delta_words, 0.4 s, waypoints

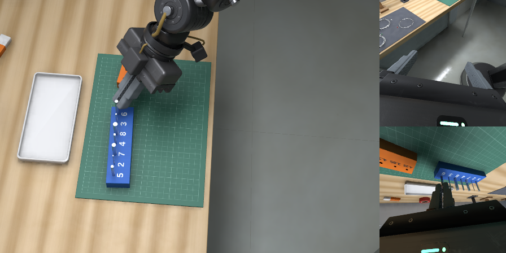R -73 954 568, -49 81 -32, 56 0 -83, 4. L 410 826 -110, -53 56 64, 83 20 51, 110. Camera 1015, 4 88 48, 100 -5 0

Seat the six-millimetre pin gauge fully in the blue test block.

R down 7 tipaway 0 close 2 L right 0
